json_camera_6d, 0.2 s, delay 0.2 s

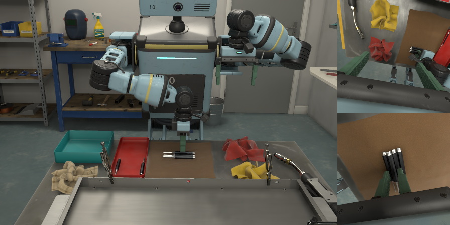R 56 136 1354, -1 93 36, -3 36 -93, 19. L 233 -108 1193, -1 93 36, -100 -2 3, 110. Base. Camera 659, 1 -93 -36
{"right": {"position": [0.056, 0.136, 1.354], "rotation": [1.000, 0.016, -0.025, -0.029, 0.355, -0.934], "gripper": 0.019}, "left": {"position": [0.233, -0.108, 1.193], "rotation": [-0.033, 0.360, -0.932, -0.999, -0.017, 0.029], "gripper": 0.110}, "base": [0.000, 0.000, 0.000]}

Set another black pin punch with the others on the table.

{"right": {"position": [0.053, 0.124, 1.347], "rotation": [1.000, 0.014, -0.006, -0.011, 0.357, -0.934], "gripper": 0.019}, "left": {"position": [0.233, -0.108, 1.193], "rotation": [-0.033, 0.360, -0.932, -0.999, -0.017, 0.029], "gripper": 0.110}, "base": [0.000, 0.000, 0.000]}
